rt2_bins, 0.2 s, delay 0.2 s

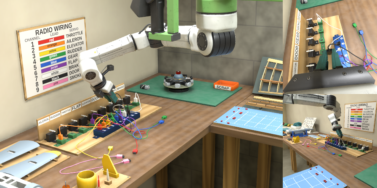R 878 -39 123, 3 -65 -76, -100 -5 0, 17. Base. Camera -406 1360 756, 59 -74 -31, -79 -61 -3

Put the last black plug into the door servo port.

0 135 125 115 113 128 128 232 128 128 128
